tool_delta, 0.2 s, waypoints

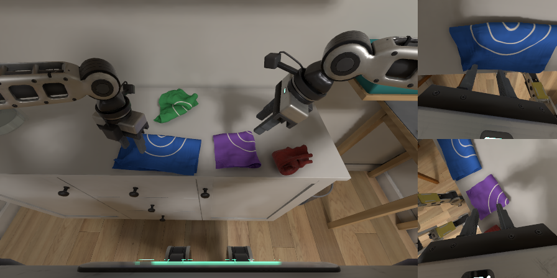R 134 335 293, -41 91 12, 28 0 96, 40. L -213 408 268, -3 100 -8, 96 1 -29, 44. Base. Head 0 54. Camera 1286, 0 81 58, 100 0 0

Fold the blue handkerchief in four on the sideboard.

R500500500 L512524512498505487500
